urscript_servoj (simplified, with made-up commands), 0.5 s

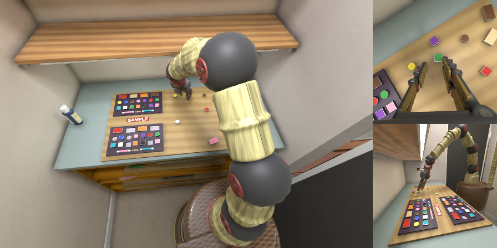R joints -6 15 28 91 -32 31 -108, 689 -7 67, 33 -24 -91, -64 -76 -3, 38. Torso joints 152. Camera 46 172 780, 52 -15 -84, -28 -96 0
servoj([-0.1041, 0.2653, 0.4877, 1.5918, -0.5527, 0.5448, -1.8907])
rq_move(182)
set_torso([0.152])

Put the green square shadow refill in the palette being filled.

servoj([-0.0596, 0.2759, 0.4970, 1.5903, -0.6072, 0.4746, -1.9569])
